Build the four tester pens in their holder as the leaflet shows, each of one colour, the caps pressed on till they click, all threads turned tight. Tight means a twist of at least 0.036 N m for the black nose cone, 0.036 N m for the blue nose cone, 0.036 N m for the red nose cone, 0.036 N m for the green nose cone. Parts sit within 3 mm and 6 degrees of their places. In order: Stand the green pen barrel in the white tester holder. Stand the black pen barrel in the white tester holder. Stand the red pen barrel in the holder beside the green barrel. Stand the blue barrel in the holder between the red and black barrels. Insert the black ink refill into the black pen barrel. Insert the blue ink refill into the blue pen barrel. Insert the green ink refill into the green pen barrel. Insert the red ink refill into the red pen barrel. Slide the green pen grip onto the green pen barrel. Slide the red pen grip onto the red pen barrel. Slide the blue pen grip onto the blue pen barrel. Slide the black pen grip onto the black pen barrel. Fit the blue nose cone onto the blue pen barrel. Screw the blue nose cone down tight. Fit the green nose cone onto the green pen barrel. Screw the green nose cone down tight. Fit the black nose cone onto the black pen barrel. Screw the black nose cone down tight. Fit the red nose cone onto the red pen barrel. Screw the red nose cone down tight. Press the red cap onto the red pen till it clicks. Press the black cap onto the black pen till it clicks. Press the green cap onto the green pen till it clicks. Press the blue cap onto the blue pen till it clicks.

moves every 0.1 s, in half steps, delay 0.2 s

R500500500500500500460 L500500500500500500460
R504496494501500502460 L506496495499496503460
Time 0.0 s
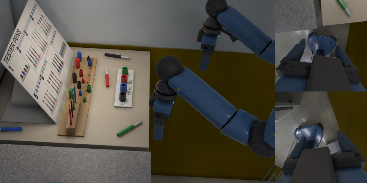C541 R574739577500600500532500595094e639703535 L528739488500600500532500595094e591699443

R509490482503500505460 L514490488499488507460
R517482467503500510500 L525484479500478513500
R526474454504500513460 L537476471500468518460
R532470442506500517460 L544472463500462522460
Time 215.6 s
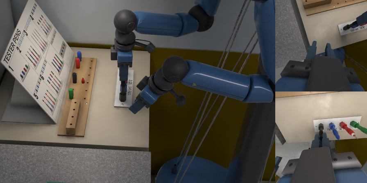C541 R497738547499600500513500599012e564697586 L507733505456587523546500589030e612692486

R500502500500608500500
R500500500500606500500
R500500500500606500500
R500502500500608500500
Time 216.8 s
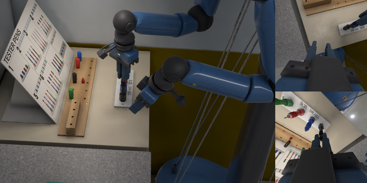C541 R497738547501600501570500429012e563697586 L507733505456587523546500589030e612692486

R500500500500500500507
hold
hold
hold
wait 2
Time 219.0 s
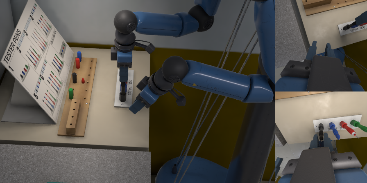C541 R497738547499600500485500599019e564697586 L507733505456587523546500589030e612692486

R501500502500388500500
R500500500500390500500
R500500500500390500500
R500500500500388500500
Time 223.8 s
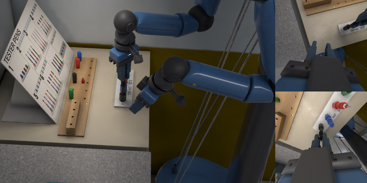C541 R497738547500600500587500550012e564697586 L507733505456587523546500589030e612692486

R500500500500542500500
hold
hold
R500500500500476500500
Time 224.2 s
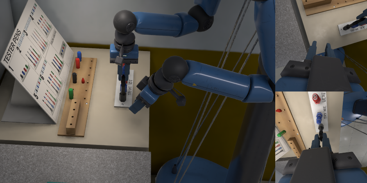C541 R497738547500600500600500500012e564697586 L507733505456587523546500589030e612692486

R500500500500458500500
R500500500500470500500
hold
hold
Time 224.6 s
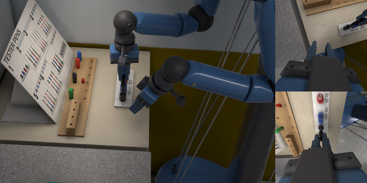C541 R497738547500600500598500519012e564697586 L507733505456587523546500589030e612692486

R501500502500500500509
hold
R500500500
hold
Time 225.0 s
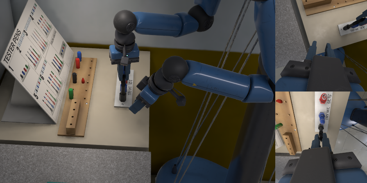C541 R497738547500600500598500521012e564697586 L507733505456587523546500589030e612692486

R500496500
R500476500
R498456501
R491460504499498503500
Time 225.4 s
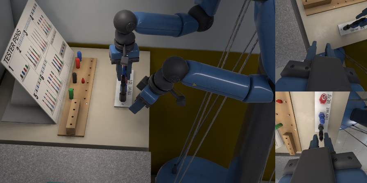C541 R497736547500600500598500521021e564697586 L507733505456587523546500589030e612692486

R481472507498496505500
R466480512497484513500
R453486519496472520500
R446492522496462529500
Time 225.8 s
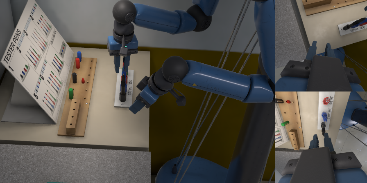C541 R492729549495600499596506527021e562697586 L507733505456587523546500589030e612692486

R443496524498454537500
R444508527500450540500
R445522529505446538500
R448540530512444525500
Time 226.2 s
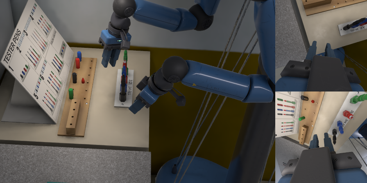C541 R480729554471595491577529557021e566698590 L507733505456587523546500589030e612692486

R452554533519442511500
R455558531523444493500
R457558530526450476500
R461554530524454468500
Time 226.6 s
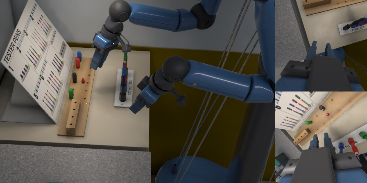C541 R469739561468594489543525587021e563697590 L507733505456586523546500589030e612692486

R465550528521460465500
R469542527514466471500
R474536524510470479500
R479528517505476488500
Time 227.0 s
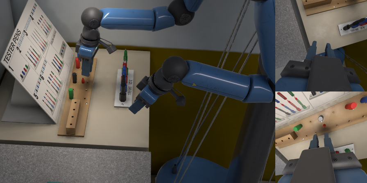C541 R460751567494600498516503599021e542690587 L507733505456587523546500589030e612692486

R486518512502484495500
R494508505
hold
hold
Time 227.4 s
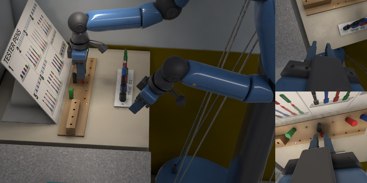C541 R457756570501600500503500600021e534686586 L507733505456587523546500589030e612692486

hold
R500500500
R500506500
R500516500
R500524500
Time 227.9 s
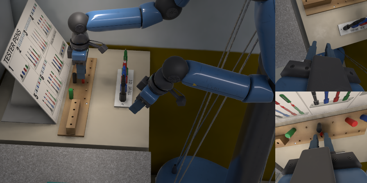C541 R457756570500600500503500600021e534686586 L507733505456587523546500589030e612692486

R500528500
R500524500
R500516500
R500508500
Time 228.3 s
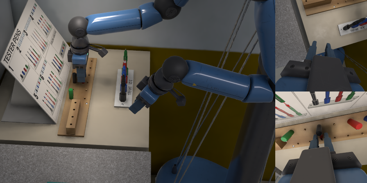C541 R457761570501600500503500600021e533685586 L507733505456587523546500589030e612692486

hold
hold
R500500500500500500479
hold
hold
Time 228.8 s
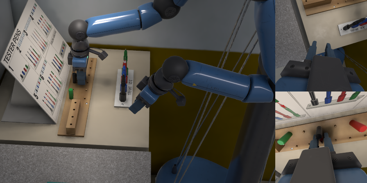C541 R457763570500600500503500600021e533685586 L507733505456587523546500589030e612692486

hold
R500496500
R500482500501494502500
R502466499499488503500
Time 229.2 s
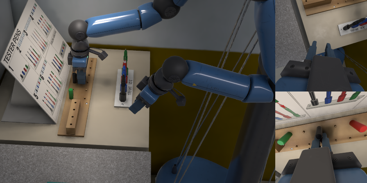C541 R457763570500600500503500600011e533685586 L507733505456587523546500589030e612692486

R502448499498474501500
R500436500501458502500
R500426500502446504500
R500420500501438502500
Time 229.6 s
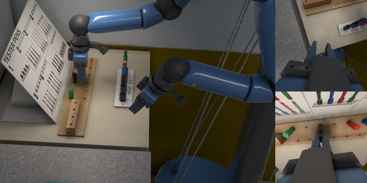C541 R457754570499600500488500599011e536687587 L507733505456587523546500589030e612692486

R500420500501436502500
R504422500502436504500
R521424501502436504500
R540432500502438504500
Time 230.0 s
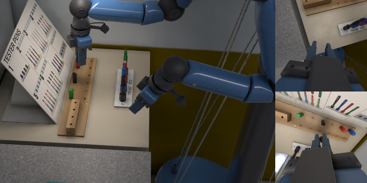C541 R457736570496600499444498583011e537688587 L507733505456587523546500589030e612692486

R570460501502448504500
R597492503501460502500 L502498499
R611512503500478500500
R611522503
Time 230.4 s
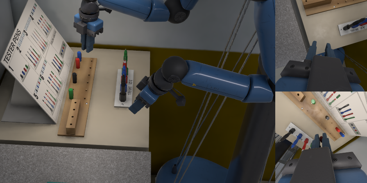C541 R469725570493600498415495552011e550694589 L507733505456587523546500589030e612692486

R596524504
R575520503502500499500
R552514501
R531508500
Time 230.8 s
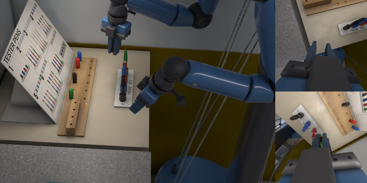C541 R491729571492600498412494547011e569699593 L507733505456586523546500589030e612692486

R513504500
hold
hold
R500504500502500495500
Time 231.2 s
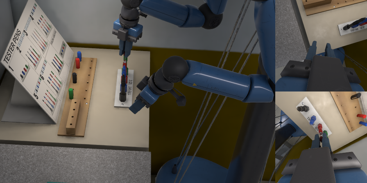C541 R497730571493600498412494547011e573699594 L507733504456587523546500589030e612692486

R499508498503500492500
R499512498503500492500
R500518500503500492500
R500518500
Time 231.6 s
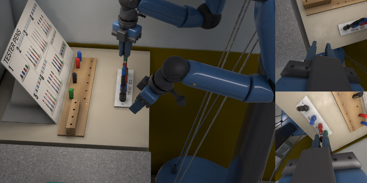C541 R497732571497600499412497547011e571699593 L507733505456587523546500589030e612692486

R500514500501500497500
R502510499
R500508500
R500508500
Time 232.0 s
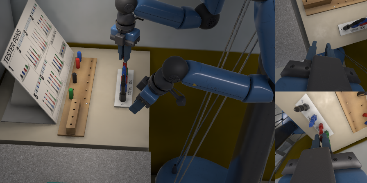C541 R497735571501600501411500546011e570699593 L507733504456587523546500589030e612692486

R500506500
R500504500
hold
hold
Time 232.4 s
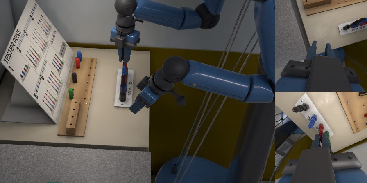C541 R497737571501600501411500546011e571699593 L507733504456587523546500589030e612692486

hold
R500502500500500500506
R500506500500508500500
R500504500500546500500
R499502503500586500500
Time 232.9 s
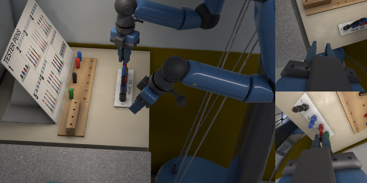C541 R497737571501600501412500547011e571699593 L507733504456587523546500589030e612692486

R497502504500602500500
R497502504500606500500
R499502503500606500500
R500502504500606500500
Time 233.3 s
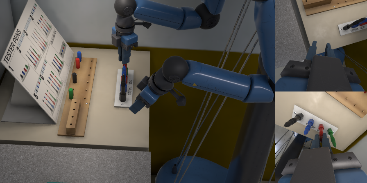C541 R497738572501600501458500591012e570699593 L507733504456586523546500589030e612692486

R500502504500606500500
R502502504500606500500
R504502503500608500500
R504502503498608501500
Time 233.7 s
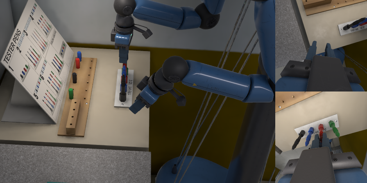C541 R496738572501600500528500596012e570699593 L507733504456587523546500589030e612692486

R504502503498606501500
R503502501500606500500
R503502501500606500500
R504502500500606500500
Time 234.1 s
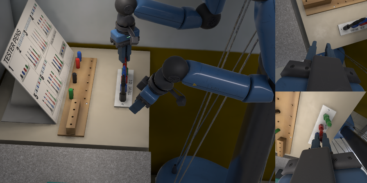C541 R497738573500600499593500536012e572699594 L507733505456587523546500589030e612692486

R504502500500606500500
R504502498500608500500
R504502498500608500500
R503502496500598500500
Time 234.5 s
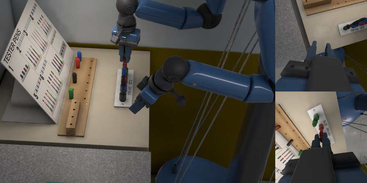C541 R498738573500600499594500466012e573699594 L507733504456587523546500589030e612692486

R501502497500560500500
R500502500500520500500
hold
hold
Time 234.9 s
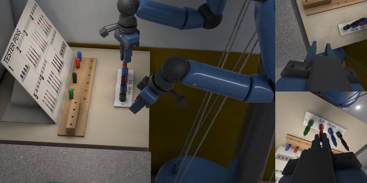C541 R498738573499600500552500415012e573699594 L507733504456587523546500589030e612692486

R500502500500500500510
R500502500500500500507
hold
hold
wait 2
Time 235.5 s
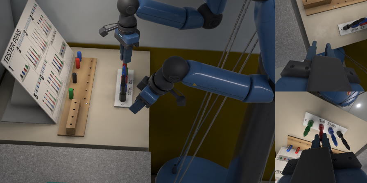C541 R498738573499600500551500414016e573699594 L507733504456587523546500589030e612692486

R500498500500474500500
R498498501500426500500
R496498502500394500500
R498500501500386500500
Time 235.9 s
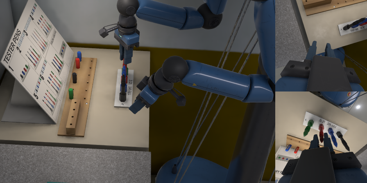C541 R498738573499600500564500423019e573699594 L507733504456587523546500589030e612692486

R497500499500386500500
R497498499500386500500
R497498499500384500500
R497498499500386500500
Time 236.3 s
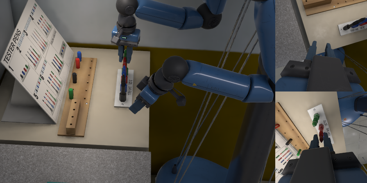C541 R497738573500600499600500500019e572699594 L507733504456587523546500589030e612692486

R499500498500386500500
R499500498500386500500
R499500498500384500500
R501500497500384500500
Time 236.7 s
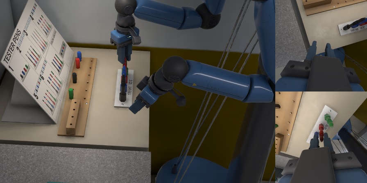C541 R497738572500600499563500578019e571699593 L507733504456587523546500589030e612692486

R501500497500386500500
R502498499502386499500
R502498499502384499500
R502500499500386500500
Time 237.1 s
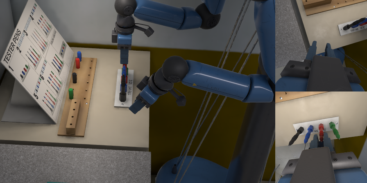C541 R497738572501600500490500600019e571699593 L507733504456587523546500589030e612692486

R502500499500386500500
R502500499500386500500
R501500502500386500500
R501500502500384500500
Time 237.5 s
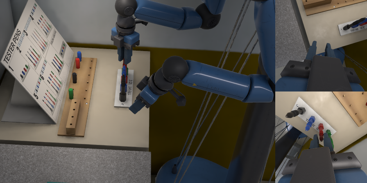C541 R497738572500600501411500545019e571699593 L507733504456587523546500589030e612692486

R501500502500384500500
R500500500500386500500
R500498500500386500500
R501498502500386500500
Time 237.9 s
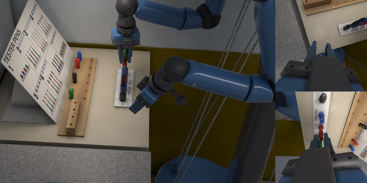C541 R497738572500600501409500459019e572699593 L507733504456587523546500589030e612692486

R501500502500386500500
R500500500500384500500
R500500500500412500500
R500500500500460500500
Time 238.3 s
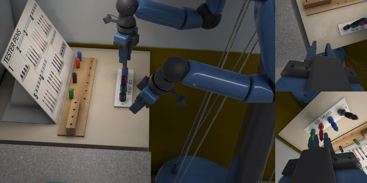C541 R498738572499600500474500403019e572699593 L507733504456587523546500589030e612692486

R500500500500490500500
hold
hold
R500498500500500500496
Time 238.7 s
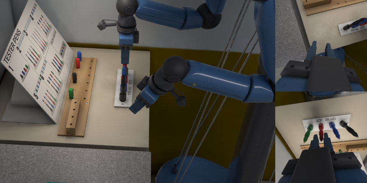C541 R497738572499600500503500400019e572699594 L507733504456587523546500589030e612692486

hold
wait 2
R500500500500500500496
hold
R500500500500500500497
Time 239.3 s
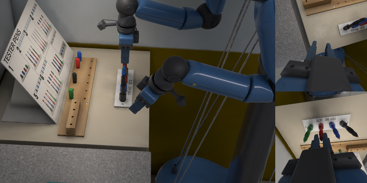C541 R497738572499600500504500400012e572699593 L507733504456587523546500589030e612692486

hold
R500500500500526500500
R500500500500570500500
R500500500500598500500
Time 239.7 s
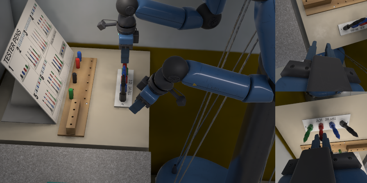C541 R497738572499600500501500400012e572699593 L507733504456587523546500589030e612692486

R500500500500606500500
R500500500500606500500
R500500500501606502500
R500500500501606502500
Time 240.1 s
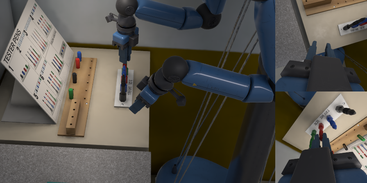C541 R497738572500600501426500433012e572699593 L507733504456587523546500589030e612692486

R500500500500606500500
R500500500500606500500
R500500500500608500500
R500500500500608500500
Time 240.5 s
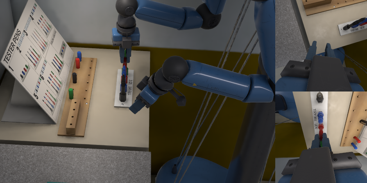C541 R498738572500600501400500509012e572699593 L507733504456587523546500589030e612692486

R500500500500606500500
R500500500500606500500
R500500500500606500500
R500500500500608500500
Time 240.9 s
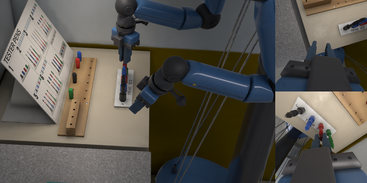C541 R498738572501600501439500579012e571699593 L507733504456587523546500589030e612692486

R500500500500608500500
R500500500500606500500
R500500500500606500500
R500500500500608500500
